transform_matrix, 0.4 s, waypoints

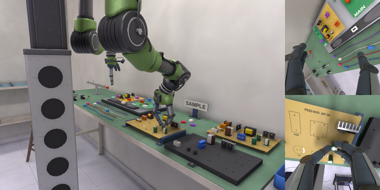R 323 -47 57, 1 -3 -100, 45 -89 3, 6, tips 0 -11 145, 12 12 146, -12 11 147. L 295 492 222, 33 43 -84, -52 -66 -55, 126, tips 0 75 145, 12 -74 147, -12 -74 147. Base. Camera -141 -709 342, 47 86 -19, 88 -47 1
right matrix: 0.891 0.454 0.013 0.323 0.454 -0.890 -0.030 -0.047 -0.002 0.033 -0.999 0.057; gripper: 0.006; thumb: 0.000 -0.011 0.145; index: 0.012 0.012 0.146; middle: -0.012 0.011 0.147
left matrix: 0.789 -0.516 0.333 0.295 -0.614 -0.661 0.431 0.492 -0.002 -0.545 -0.838 0.222; gripper: 0.126; thumb: 0.000 0.075 0.145; index: 0.012 -0.074 0.147; middle: -0.012 -0.074 0.147
base: 0.000 0.000 0.000

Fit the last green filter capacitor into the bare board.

right matrix: 0.888 0.460 0.012 0.324 0.460 -0.888 -0.031 -0.048 -0.003 0.033 -0.999 0.051; gripper: 0.000; thumb: 0.000 -0.003 0.142; index: 0.012 0.006 0.143; middle: -0.012 0.004 0.144
left matrix: 0.789 -0.516 0.333 0.295 -0.614 -0.661 0.431 0.492 -0.002 -0.545 -0.839 0.222
